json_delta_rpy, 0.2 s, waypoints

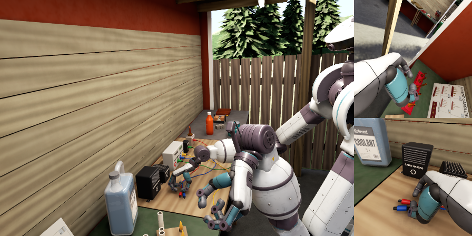R 778 -74 815, -3 45 -89, 100 7 0, 5, tips 24 40 133, 27 76 135, 8 54 93. L 485 545 1197, 78 31 -54, 54 -77 34, 10, tips 24 -37 133, 26 -80 135, 9 -54 92. Base. Camera 355 1034 1599, 33 -90 -28, -94 -32 -7

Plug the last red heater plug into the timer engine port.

{"right": {"position": {"x": 7.4, "y": 1.4, "z": -5.0}, "rotation": {"roll": 0.0, "pitch": 0.0, "yaw": 3.5}, "thumb": {"thumb_x": -0.1, "thumb_y": 0.5, "thumb_z": -0.3}, "index": {"index_x": 0.4, "index_y": 0.4, "index_z": -0.9}, "middle": {"middle_x": 0.2, "middle_y": 0.0, "middle_z": 0.8}}, "left": {"position": {"x": -0.1, "y": 0.1, "z": 0.2}, "rotation": {"roll": 0.0, "pitch": 0.3, "yaw": -0.1}, "grip": 0.09, "thumb": {"thumb_x": 0.1, "thumb_y": 0.3, "thumb_z": 0.3}, "index": {"index_x": -0.4, "index_y": 0.0, "index_z": -0.1}, "middle": {"middle_x": 0.0, "middle_y": 0.0, "middle_z": -0.5}}, "base": {"forward": 0.2, "left": -0.5, "turn_left": 0.0}}
